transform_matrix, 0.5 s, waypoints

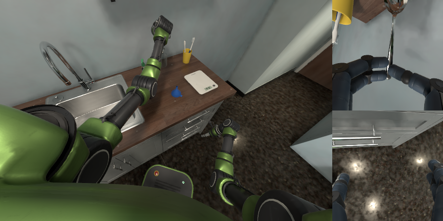R 550 -229 645, 39 6 -92, 68 -69 25, 126, tips 0 -75 146, 12 74 147, -12 74 147. L 949 275 1142, 84 -7 -53, 7 100 -3, 0, tips 0 9 129, 12 -7 131, -12 -7 131. Camera 103 19 1509, 53 15 -84, 28 -96 0
right matrix: 0.614 0.683 0.395 0.550 0.725 -0.686 0.060 -0.229 0.312 0.249 -0.917 0.645; gripper: 0.126; thumb: 0.000 -0.075 0.146; index: 0.012 0.074 0.147; middle: -0.012 0.074 0.147
left matrix: -0.536 0.066 0.842 0.949 0.006 0.997 -0.074 0.275 -0.844 -0.035 -0.535 1.142; gripper: 0.000; thumb: 0.000 0.009 0.129; index: 0.012 -0.007 0.131; middle: -0.012 -0.007 0.131

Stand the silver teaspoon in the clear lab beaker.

right matrix: 0.614 0.683 0.395 0.550 0.725 -0.686 0.060 -0.228 0.312 0.249 -0.917 0.645
left matrix: -0.478 0.088 0.874 0.974 -0.054 0.990 -0.129 0.290 -0.877 -0.109 -0.469 1.137; thumb: 0.000 0.002 0.125; index: 0.012 -0.001 0.127; middle: -0.012 -0.002 0.128
